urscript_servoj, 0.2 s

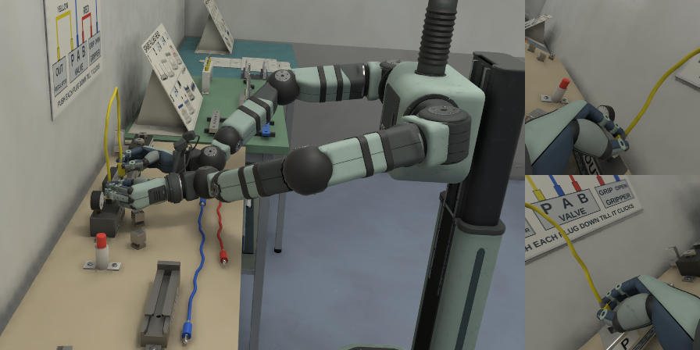R joints 86 3 59 62 -4 57 20, 725 36 80, 76 63 -15, 64 -77 6, 8, tips 16 30 104, 21 50 106, 6 51 106, -8 36 47. L joints 83 29 67 79 -12 66 12, 725 171 83, 93 -36 -10, -35 -93 5, 7, tips 12 -24 105, 16 -42 105, 8 -45 106, -9 -36 47. Torso joints 673. Base. Camera 453 1344 621, -3 -92 -39, -100 1 7
servoj([1.5055, 0.0608, 1.0292, 1.0903, -0.0645, 0.9913, 0.3489]) # right
rq_move(231) # right
set_thumb([0.016, 0.030, 0.104]) # right
set_index([0.021, 0.050, 0.106]) # right
set_middle([0.006, 0.051, 0.106]) # right
set_ring([-0.008, 0.036, 0.047]) # right
servoj([1.4550, 0.5059, 1.1661, 1.3727, -0.2109, 1.1542, 0.2146]) # left
rq_move(232) # left
set_thumb([0.012, -0.024, 0.105]) # left
set_index([0.016, -0.042, 0.105]) # left
set_middle([0.008, -0.045, 0.106]) # left
set_ring([-0.009, -0.036, 0.047]) # left
set_torso([0.673])
set_base([0.000, 0.000, 0.0000])

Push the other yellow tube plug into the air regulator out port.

servoj([1.5170, 0.0728, 1.0401, 1.1135, -0.0486, 0.9888, 0.3461]) # right
rq_move(255) # right
set_thumb([0.015, 0.051, 0.096]) # right
set_index([0.017, 0.037, 0.101]) # right
set_middle([0.005, 0.039, 0.100]) # right
servoj([1.4645, 0.5123, 1.1588, 1.3918, -0.2141, 1.1570, 0.2140]) # left
rq_move(255) # left
set_thumb([0.016, -0.052, 0.095]) # left
set_index([0.016, -0.030, 0.100]) # left
set_middle([0.005, -0.033, 0.099]) # left
set_torso([0.671])
set_base([0.000, 0.000, -0.0004])
